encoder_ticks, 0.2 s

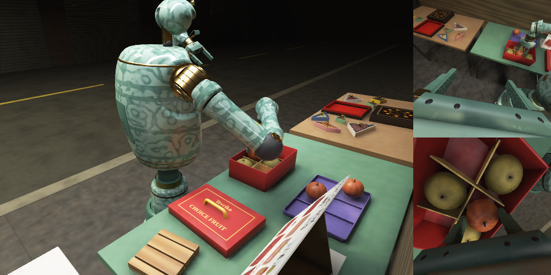R joints 44 43 -57 116 103 -117 33, 368 -173 91, -6 14 -99, -91 39 11, 70. L joints -2 70 45 122 -101 103 -60, 367 363 417, 51 -58 -63, -82 -56 -13, 110. Torso joints 420. Base. Camera -275 -1036 637, 38 83 -41, 91 -42 -1
2547,2536,1404,3366,3220,722,2420,70,2029,2850,2555,3432,904,3218,1360,110,420,0,0,2048

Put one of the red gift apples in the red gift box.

2532,2551,1413,3393,3221,719,2429,65,2030,2851,2555,3432,905,3218,1360,110,419,0,0,2048
